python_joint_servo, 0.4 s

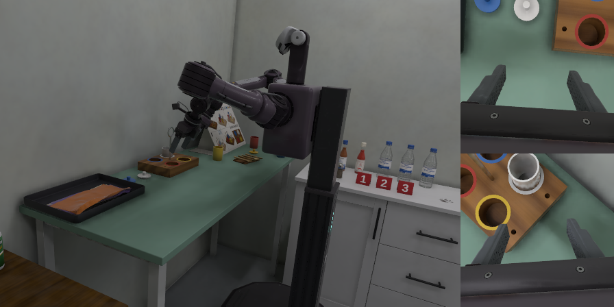R joints 116 44 -120 105 -42 6 -73, 573 -101 133, 37 40 -84, 73 -69 0, 73. L joints 123 57 -112 133 -76 -8 -15, 447 202 152, 43 0 -90, 1 -100 0, 78. Torso joints 711. Base. Camera -277 1342 489, 39 -89 -25, -91 -42 8
right.servo_j([2.018, 0.776, -2.092, 1.838, -0.728, 0.103, -1.269])
right.gripper.move(0.073)
left.servo_j([2.149, 1.002, -1.954, 2.329, -1.322, -0.132, -0.267])
left.gripper.move(0.078)
torso.move(0.711)
base.move(0.000, 0.000, 0.000)

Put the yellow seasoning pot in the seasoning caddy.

right.servo_j([2.098, 0.980, -2.134, 2.052, -0.802, -0.031, -1.151])
right.gripper.move(0.076)
left.servo_j([2.150, 1.001, -1.953, 2.328, -1.324, -0.130, -0.267])
